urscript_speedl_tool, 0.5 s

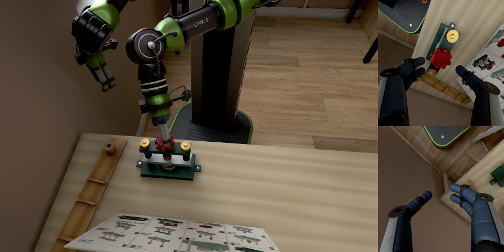R -296 615 638, 0 100 1, 68 0 -73, 34, tips 0 -26 145, 12 25 146, -12 25 146. L -84 591 419, 0 100 1, 29 1 -96, 59, tips 0 38 145, 12 -38 147, -12 -38 147. Base. Camera 1542, -2 80 59, 100 2 0

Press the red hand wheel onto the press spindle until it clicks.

speedl(in_tool([0.000, 0.000, 0.000, 0.00, 0.00, 0.00]), a=5) # right
rq_move(185) # right
set_thumb([0.000, 0.000, 0.000]) # right
set_index([0.000, 0.000, 0.000]) # right
set_middle([0.000, 0.000, 0.000]) # right
speedl(in_tool([0.001, -0.004, -0.215, 0.00, 0.00, 0.00]), a=5) # left
rq_move(132) # left
set_thumb([0.000, 0.000, 0.000]) # left
set_index([0.000, 0.000, 0.000]) # left
set_middle([0.000, 0.000, 0.000]) # left
set_base([0.000, 0.000, 0.000])
